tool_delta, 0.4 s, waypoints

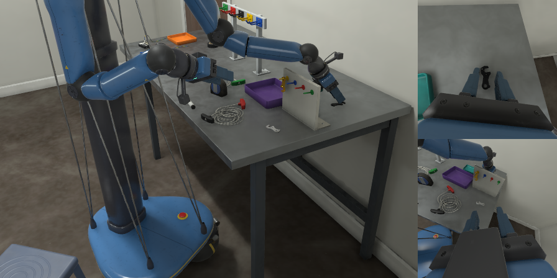R 15 463 1135, 70 48 52, 71 -40 -58, 42. L 452 690 1443, 58 81 7, 12 0 -99, 36. Base. Camera 724, -3 51 86, 100 6 0

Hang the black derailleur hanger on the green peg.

R500500500 L493500515500500500500
